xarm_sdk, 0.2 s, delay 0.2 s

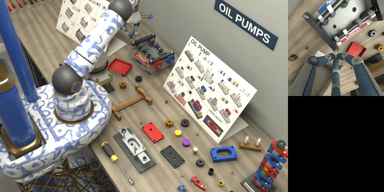R 551 325 156, -1 0 -100, -93 -36 1, 7, tips 0 -12 146, 10 5 146, -10 6 146. Base. Camera -187 -869 1236, 38 55 -74, 83 -56 1
arm.set_servo_cartesian([550.7, 325.3, 155.9, 179.4, 0.0, -69.0])
arm.set_gripper_position(45)
arm.move_thumb(0.0, -12.2, 146.2)
arm.move_index(9.9, 5.4, 146.4)
arm.move_middle(-10.2, 5.8, 145.8)
base.move(0.0, 0.0, 0.0)

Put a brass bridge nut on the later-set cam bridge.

arm.set_servo_cartesian([553.1, 324.7, 145.2, 179.4, 0.0, -68.5])
arm.set_gripper_position(0)
arm.move_thumb(0.0, -0.2, 140.3)
arm.move_index(-6.1, -3.7, 136.3)
arm.move_middle(4.9, -3.0, 136.3)
base.move(0.0, -0.1, 0.0)
